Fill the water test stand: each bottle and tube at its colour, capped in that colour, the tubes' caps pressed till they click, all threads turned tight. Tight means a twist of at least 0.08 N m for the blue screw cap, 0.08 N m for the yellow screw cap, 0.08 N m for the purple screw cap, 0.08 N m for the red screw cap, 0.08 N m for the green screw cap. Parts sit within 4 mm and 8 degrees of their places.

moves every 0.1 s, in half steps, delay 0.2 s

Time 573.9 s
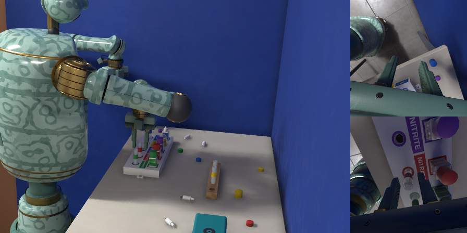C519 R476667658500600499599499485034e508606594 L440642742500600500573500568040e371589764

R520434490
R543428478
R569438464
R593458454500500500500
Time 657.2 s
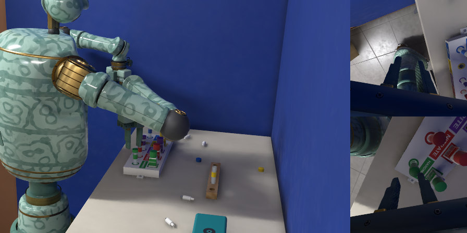C519 R473658637500600501580500561034e506613573 L445642734500600500578500437028e379584764

R609494462e485486436
R609496462499500498500e484490447
R610498461
R609502462
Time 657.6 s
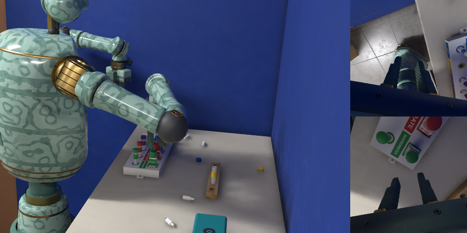C519 R495654629499600501579501561034e504609557 L445642734500600500578500437028e379584764

R609504462
R607506463
R605508464
R598512467
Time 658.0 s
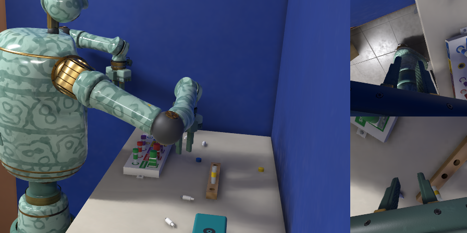C519 R519654620499600500579501561034e501608550 L445642734500600500578500437028e379584764

R577518474
R550520483
R523512493
hold
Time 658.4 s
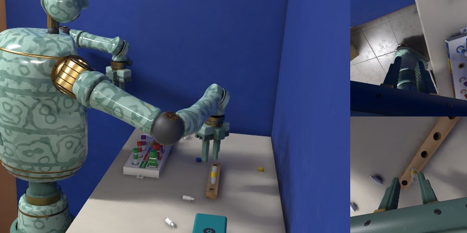C519 R540657612498600501580501561034e502609551 L445642734500600500578500437028e379584764

hold
hold
hold
hold
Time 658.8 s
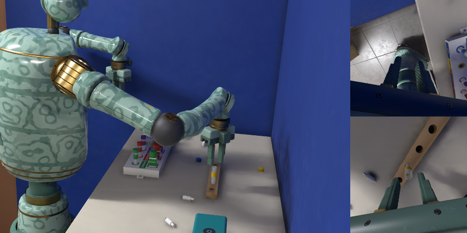C519 R543659611499600500579500561034e502609552 L445642734500600500578500437028e379584764

hold
R498510501
R498520501
R498528501
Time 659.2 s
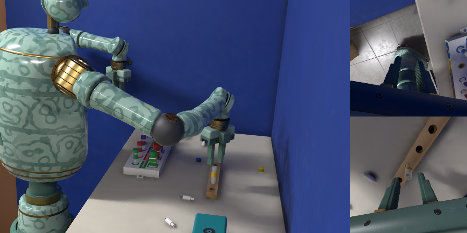C519 R543659611500600500580500561034e502609552 L445642734500600500578500437028e379584764

R498530501499500498500
R498526501
R498516501
R500508500
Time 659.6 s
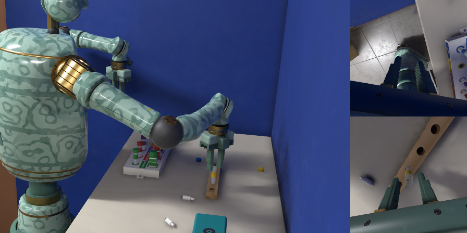C519 R543665611500600500579500561034e501612552 L445642734500600500578500437028e379584764

hold
hold
hold
R499498498500500500466
hold
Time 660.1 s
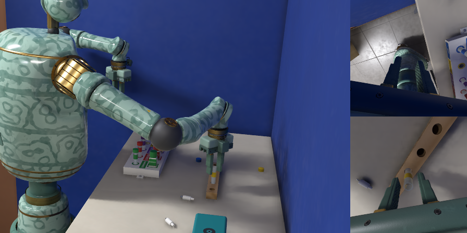C519 R543667612500600500579500561034e500613553 L445642734500600500578500437028e379584764

hold
hold
R500482500 L506500490500504500500
R500454500 L516500474500512500500
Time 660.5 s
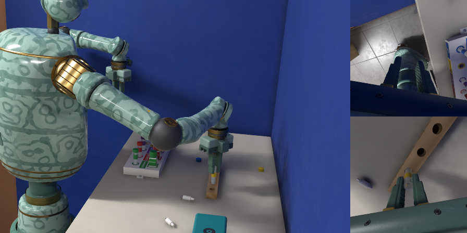C519 R543667612500600500579500561015e500613553 L445642734500600500578500437028e379584764

R500424500 L522498464500516500500
R500396500 L523498461500516500500
R499396498 L517500473500514500500
R497418499 L507500487
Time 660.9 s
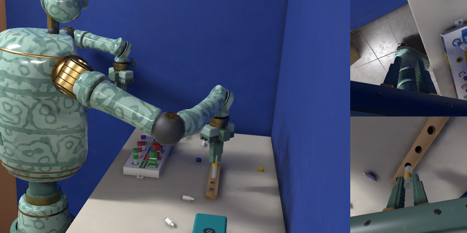C519 R543654612500600500579500561015e502609552 L448642728499600500572501430028e384584764

R498448501
R500480500
hold
hold
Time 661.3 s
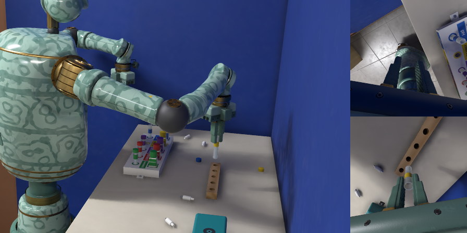C519 R543639612500600500579500561015e504599552 L450642725499600500568501427028e389584763

hold
B501500504
B505501515
B509502531
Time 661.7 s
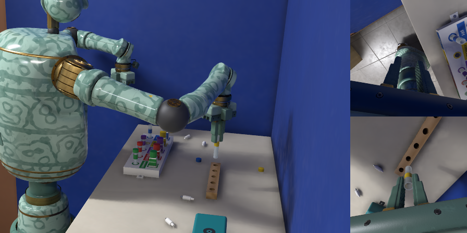C519 R543639612500600500579500561015e505599552 L450642725499600500568501427028e389584763

B513503546
B517504557
B520505565
B520505567
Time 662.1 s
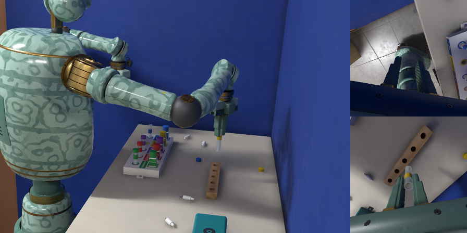C519 R547639632500600500572500569015e513599565 L442642734499600500576501435028e379584765

B519505565
B517505558
B514504549
B510502535
